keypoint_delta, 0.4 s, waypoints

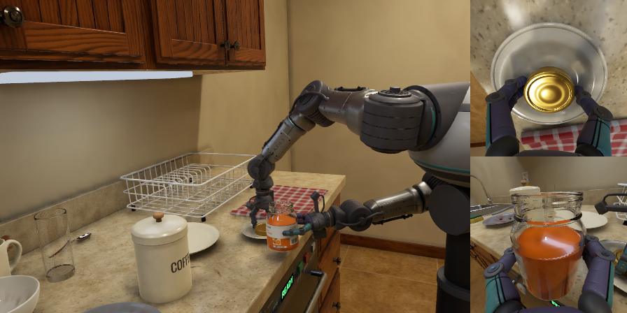R 91 331 763, -99 7 -9, -9 0 100, 63, tips 0 -37 96, 8 38 97, -8 37 97. L 57 390 893, 1 100 0, -73 0 69, 55, tips 0 35 96, 8 -30 97, -8 -33 97. Camera 408, -1 21 98, 100 6 0

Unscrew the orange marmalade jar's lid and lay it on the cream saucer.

R500499500499501515501501485t500539490i500467495m500466494 L500494499497500504504500498t500504500i500496500m500496500
